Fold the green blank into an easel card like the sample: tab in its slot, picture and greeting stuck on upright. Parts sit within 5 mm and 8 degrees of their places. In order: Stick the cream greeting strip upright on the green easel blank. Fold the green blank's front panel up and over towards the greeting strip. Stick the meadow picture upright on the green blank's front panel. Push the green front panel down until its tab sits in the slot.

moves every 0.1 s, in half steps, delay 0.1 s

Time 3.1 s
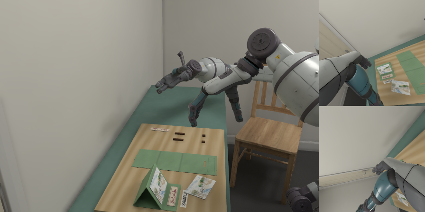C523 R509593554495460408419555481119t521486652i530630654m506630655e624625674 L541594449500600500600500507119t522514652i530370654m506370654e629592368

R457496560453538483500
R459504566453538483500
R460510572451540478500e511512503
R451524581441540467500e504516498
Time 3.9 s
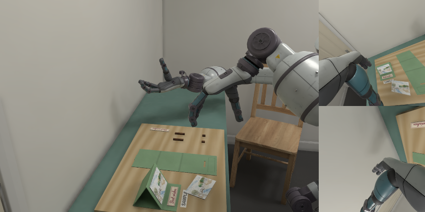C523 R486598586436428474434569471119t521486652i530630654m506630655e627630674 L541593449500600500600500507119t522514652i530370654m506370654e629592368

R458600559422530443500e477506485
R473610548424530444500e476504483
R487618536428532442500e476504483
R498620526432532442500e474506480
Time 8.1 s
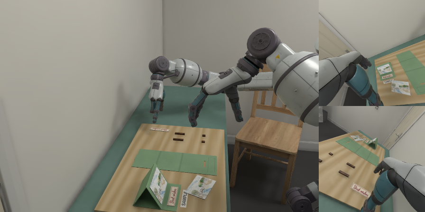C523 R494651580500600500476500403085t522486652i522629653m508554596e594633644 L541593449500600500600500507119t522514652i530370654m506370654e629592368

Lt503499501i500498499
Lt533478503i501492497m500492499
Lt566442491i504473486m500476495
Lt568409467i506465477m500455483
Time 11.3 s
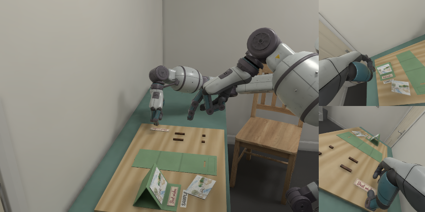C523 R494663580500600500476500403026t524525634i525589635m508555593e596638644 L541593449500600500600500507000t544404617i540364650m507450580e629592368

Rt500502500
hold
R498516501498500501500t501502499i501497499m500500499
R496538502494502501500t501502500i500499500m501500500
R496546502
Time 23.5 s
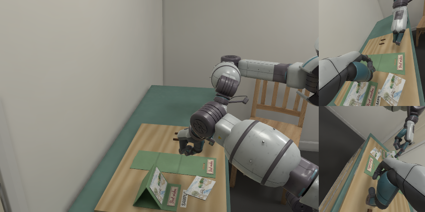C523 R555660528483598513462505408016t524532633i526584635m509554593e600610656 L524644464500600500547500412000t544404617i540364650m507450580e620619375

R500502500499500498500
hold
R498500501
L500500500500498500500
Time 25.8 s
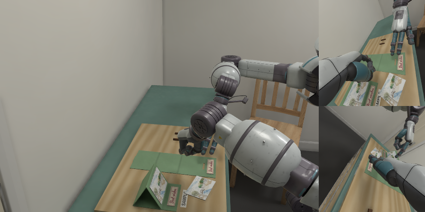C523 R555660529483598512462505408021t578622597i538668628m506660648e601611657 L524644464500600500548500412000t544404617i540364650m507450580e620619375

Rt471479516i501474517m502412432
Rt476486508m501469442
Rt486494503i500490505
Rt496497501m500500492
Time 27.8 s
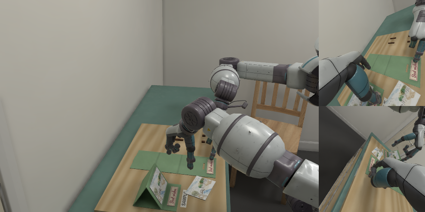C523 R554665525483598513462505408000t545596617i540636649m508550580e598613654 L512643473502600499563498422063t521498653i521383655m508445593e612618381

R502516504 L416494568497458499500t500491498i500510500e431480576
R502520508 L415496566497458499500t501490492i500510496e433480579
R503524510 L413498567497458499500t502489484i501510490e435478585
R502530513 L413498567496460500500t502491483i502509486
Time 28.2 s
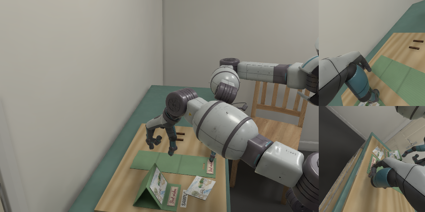C523 R554668526482598511462504408000t545596617i540638649m508550580e599614654 L496642486504600498582495443041t522484648i522398652m508445593e599614396

R501532511i501496502 L413502567497460499500t502493488i503509485
Ri501495502 L412514565497460499500t501495495i502507493
Ri502493503 L421536556497462499500t500492498i499501505m500500499
Ri502492503 L437564543498470501500t500499500i500499499m500500501
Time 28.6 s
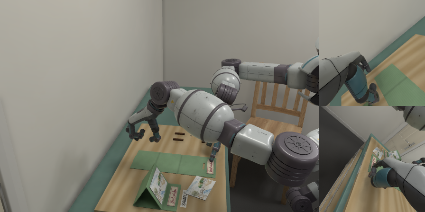C523 R555669527481598507462500407000t545596617i539643647m508550580e602616657 L479643499507600499594493468026t525474633i525409637m508445593e586610415

Ri502491504 L457586526498480501500t499500500i501501496m500500501e486524543
Ri502490504 L479594511t500501500
Ri503489504 L492584502i500503498
Ri503488505 L499570498t500495499i500504498m500500498
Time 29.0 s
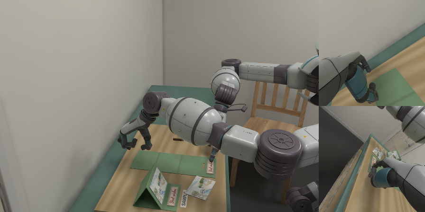C523 R555669527481598507462499407000t545596617i539642647m508550580e602617658 L472658504508600498598492479024t524472633i525410635m508445593e582614427

Ri503487505 L499546498t500501500i500501500m500500499
Ri502486505 Lt500501500
Ri502486505 L497508499m500500501
Ri502485505
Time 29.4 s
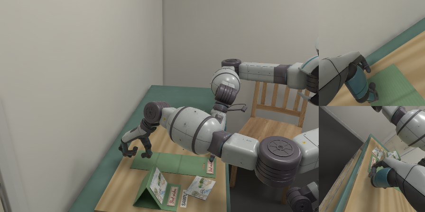C523 R554669527481598506462499408000t545596617i540641648m508550580e602617658 L472666504507600498598493479023t524472633i525411635m508445592e583619426

Ri502485505
Ri502484505 L497502499
Ri502483505
Ri502482506
Ri502481506
hold
Ri502480506
L496504500
Ri501479506
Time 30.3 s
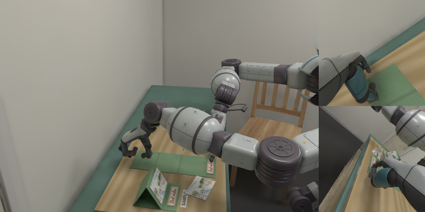C523 R554669526481598506462498408000t545596617i540639648m508550580e602617657 L472666504507600498598493479023t524472633i525411635m508445593e583619426

Ri501479506
Ri501478506
hold
Ri501477506
Ri501477506 L498506501
Ri501476506 L496516497
L495526496500498500500
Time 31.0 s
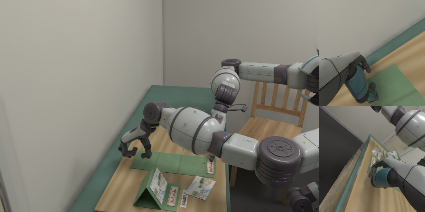C523 R554669526481598506461498408000t545596617i540638649m508550580e602617657 L472666504507600499598493479023t524472633i525411635m508445593e583619426

Ri501476506 L495530496
L497528499
L497524499
L498520501
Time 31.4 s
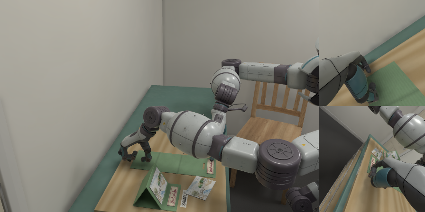C523 R554668526481598506462498408000t545596617i541634650m508550580e602617658 L472671503507600499598493480023t524472633i525411635m508445593e583622426

Ri500481505 L502514499
Ri500482504 L506508499e505498488
Ri501484504 L510508497e506496486
L509508495500500500500i500501500
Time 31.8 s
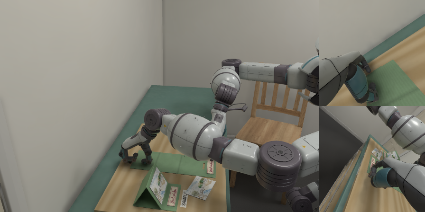C523 R554668526481598505462498408000t545596617i540632651m508550580e602617658 L472673503507600499598493480023t524472633i525411635m508445593e583623426

Ri501485504 L505506497
Ri501486504 L502504499
Ri501487503 L500500500i500503500
L500496500i500504500
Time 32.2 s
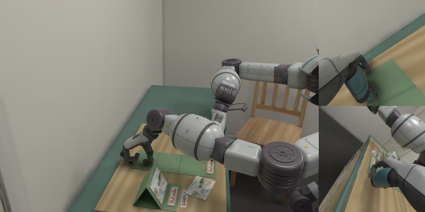C523 R555668526481598505462498408000t545596617i540633651m508550580e603616658 L474672503506600499598494480024t524472633i525409635m508445593e584623424

Ri501488503 L499490498i501505499
L500484500
Ri501489503 L502480499i501506499
L504476500
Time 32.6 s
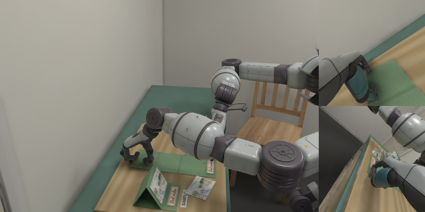C523 R554668526481598505462498408000t545596617i540633651m508550580e603616658 L474670503506600499598494480025t524472633i525409636m508445593e584622424

Ri501490503 L508470498i501507498
L510468497
Ri501491503 L514466497i501508497
Ri501491503 L518468495i501509497
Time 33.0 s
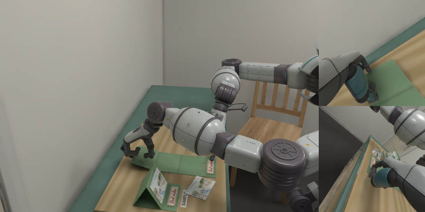C523 R554668527481598505462498407000t545596617i540633650m508550580e603616658 L475664503506600499598494480025t524472633i525409636m508445593e584619422

Ri501492503 L522470495e505480479
L522474495
L522480495
Ri501493502 L520484494
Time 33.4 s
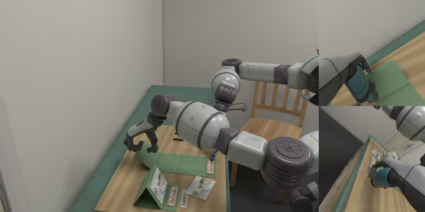C523 R555668527481598505462498407000t545596617i540634651m508550580e603617658 L479657502506600499598494480023t524472633i525412634m508445593e585616419

L500486500
L476490506500502496500t500502500i500502500
Ri502494502 L458506510497502490500t500506503i499494503
L453522508497500486500t498507506i498491506
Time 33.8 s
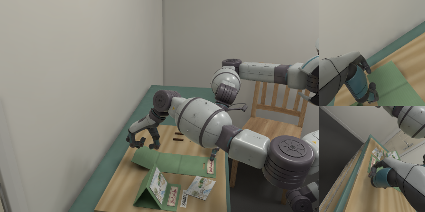C523 R555668527481598506462498407000t545596617i539634651m508550580e603617658 L480653502507600499598493480021t524472633i526417633m508445593e585614419

L457532508497500486500i498490506
Ri502494501 L467530506496500488500i498493504
L479520504t499502502i499496502
Ri502495501 L491510500499500498500
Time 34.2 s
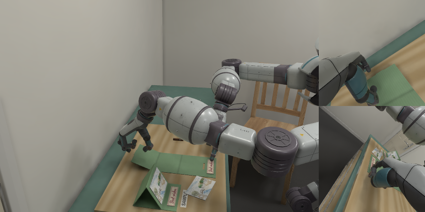C523 R555669527481598506462498407000t545596617i540635650m508550580e603617658 L472657503516599497597484480034t522479639i523405641m508445593e580614431

Ri502494502
Ri502493503 Lt501500500
hold
Ri502494502
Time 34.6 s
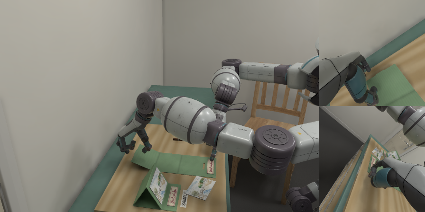C523 R555669527481598506462498407000t545596617i540635650m508550580e603617658 L472658503517599496596483480036t523480640i523403641m508445593e580614433

Ri502495502
hold
hold
Ri502495502
Ri502496501
L494506496
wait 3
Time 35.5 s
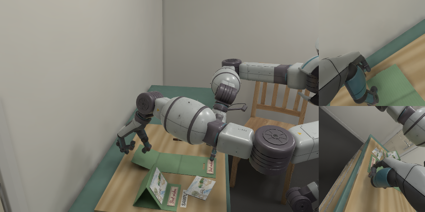C523 R555669527481598506462498407000t545596617i540635650m508550580e603617658 L471658503517599496596483480035t523480640i523403641m508445593e580614433

L502522499498498492500
Ri502496502 L511540499497498486500e495504516
L517544498497500486500e499506507
R496526502 L522530495500500491500
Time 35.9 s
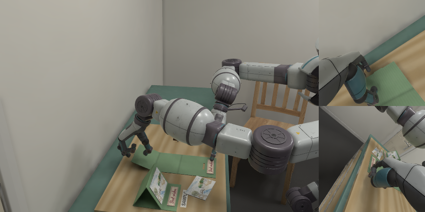C523 R555669527481598506462498407000t545596617i540635650m508550580e603617658 L473663503523597495595477481035t523480640i523403641m508445593e579614434

R498526501i502496501 L528516493500500496500
Ri502496501 L529510492t499502503i499499503
L523490493t499502504i499498504
L518470495t500501502i500499502
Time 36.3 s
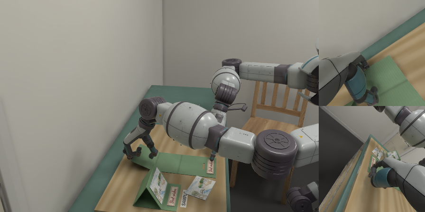C523 R555669527481598506462498407000t545596617i540636650m508550580e603616658 L479665502525597495595475481037t522482642i523402643m508445593e581616430

L516454496502502499500t499502505i499498505
L520452494503504501500t500501502i500499502
L527452491502506504500t499504506i499497506e512478462
L531448486503508505500t500500502i500500502e517476453
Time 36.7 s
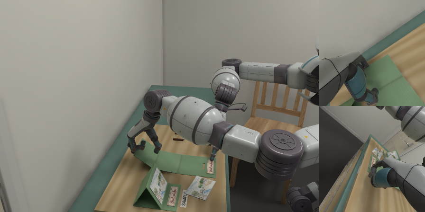C523 R555669527481598506462498407000t545596617i540636649m508550580e603616658 L484656501524597495595476479041t522484646i522400648m508445593e582614426

L540444486504510503500t500502505i500500506
L548442484505510502500t500502503i500500503
L556446483505510504500t498504503i500496504
L563448479504510507500t500502501i500499502
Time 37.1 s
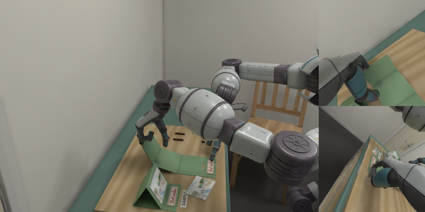C523 R555669527481598506462498407000t545596617i540636649m508550580e603617658 L493644499520598496594480472046t522487652i521396654m508445593e586610416

Ri502495502 L570456475504512507500t502504502i500497502e539490431
L575462475505514506500t501505501i500497501e544494428
L577472474505512506500t500507501i501494500e544498433
L579480475504510507500t499505500i501495499e549502433
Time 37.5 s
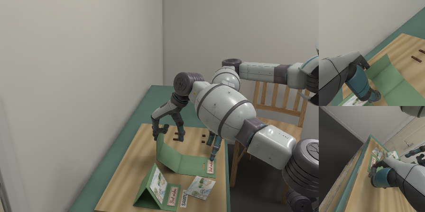C523 R555669527481598506462498407000t545596617i540636649m508550580e603617658 L507635495512599497592487464055t522492654i521388656m508445593e594608402

Ri502495502 L581490474504510507500t500505500i501495499e551506433
L583496473504510507500t500505500i501495499e556508433
L581508474503510505500i500497499
L578518476503510505500t500504500i500497500
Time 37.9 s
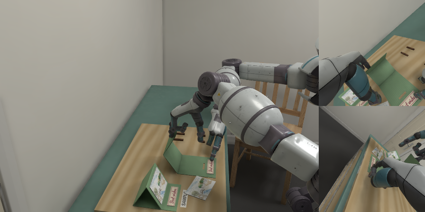C523 R555669527481598506462498407000t545596617i540636650m508550580e603616658 L524632490505600499590495458066t522499654i522380654m508445593e604609388

L571526477502512504500i500498500
L564530476502510504500t500503499i500498500
L557534480503508501500t500503500
L549536482503506501500t500504500i500499500e546510463
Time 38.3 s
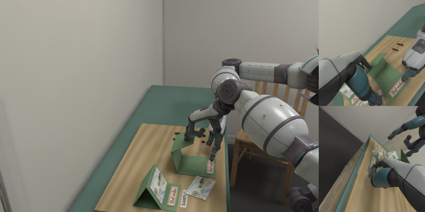C523 R555669527481598506462498407000t545596617i540636650m508550580e603616658 L538636486500600499587500451072t521503653i522376654m508445593e615613378

L536532486500506500500t500504500i500499500
L526526489499506498500t500502500
L512518494
Li500501501
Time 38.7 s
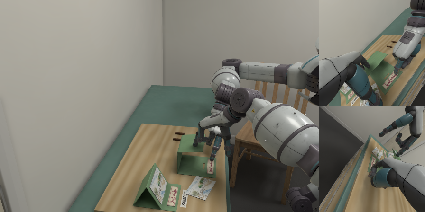C523 R555669527481598506462498407000t545596617i540636650m508550580e603616658 L546642483499600500585500448077t521507653i521375654m508445593e623614372

hold
Li500502501
Ri502494502
Li500502501
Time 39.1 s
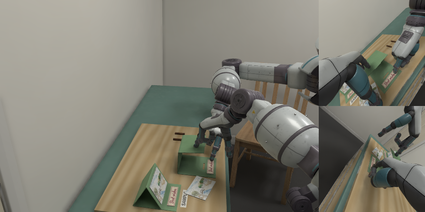C523 R555669527481598506462498407000t545596617i540636650m508550580e603616658 L546642483500600500585500448077t521508653i521376654m508445593e624615371

hold
hold
hold
R496520497i502494501
R496514493
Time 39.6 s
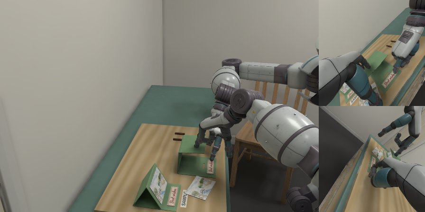C523 R555669527481598506462498407000t545596617i540636650m508550580e603616658 L546642483500600500585500448076t521508653i522377655m508445593e623615371

R495510491
R495504491i502494502
R497494495i501495502
R499480498 L497502499
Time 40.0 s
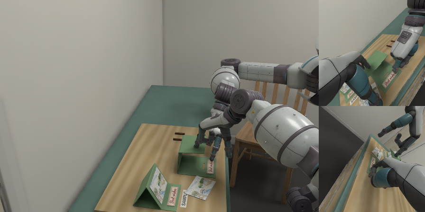C523 R554667526482598508462501408000t545596617i541631650m508550580e601616656 L546642483500600500585500448076t521508653i522377655m508445593e623615371

R505462511i501499501e495468498
R508446525502498499500i500505499e516464523
R507436541480492501500i499506498
R500436549458486501500i499505498
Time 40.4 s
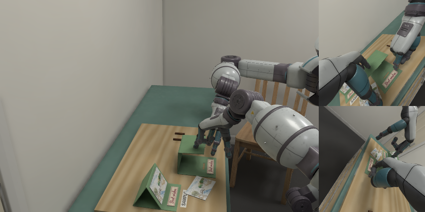C523 R555660529482598510463503407000t545596617i541632651m508550580e601611657 L546642483500600500585500448076t521508653i522377655m508445593e623615371

R491452545442482500500
R483472533436480499500 L499502503500500500500
R465490520438482498500
R443500511445484497500
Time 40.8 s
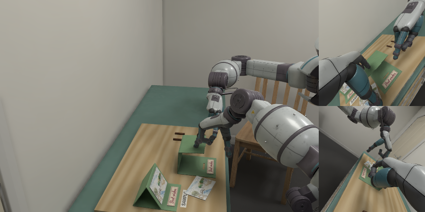C523 R554650535483594471475467409000t545596617i541636649m508550580e619614672 L546642483500600500585500448076t521508653i521377655m508445593e623615371

R429508507456488498500e505564493 L499502498
R431514501472494498500e486550480 Li499500500
R446512496
R472508494
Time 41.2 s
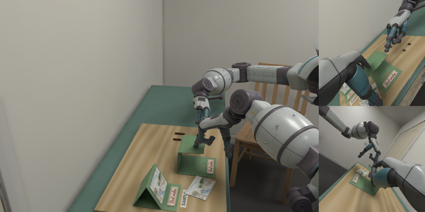C523 R541651535487584447481446418000t545596617i541636649m508550580e622625672 L546642483500600500585500448076t521507653i521377655m508445593e624615371

hold
hold
Li501500500
hold
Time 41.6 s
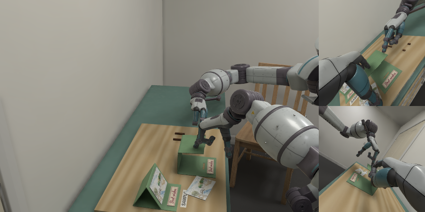C523 R539652534487584447480445419000t545596617i541636649m508550580e620627671 L546642483500600500585500448076t521507653i521377655m508445593e624615371

hold
Li500498499
hold
R497504499 Li500496498
